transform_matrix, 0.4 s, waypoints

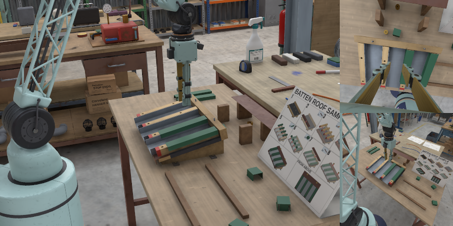R 579 -295 185, -2 1 -100, -72 -69 1, 46. Base. Camera -902 -1069 816, 80 46 -38, 47 -88 -6
matrix: 0.692 -0.722 -0.018 0.579 -0.722 -0.692 0.011 -0.295 -0.021 0.005 -1.000 0.185; gripper: 0.046
base: 0.000 0.000 0.000

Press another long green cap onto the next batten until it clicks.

matrix: 0.690 -0.722 -0.051 0.739 -0.720 -0.692 0.048 -0.241 -0.070 0.003 -0.998 0.167
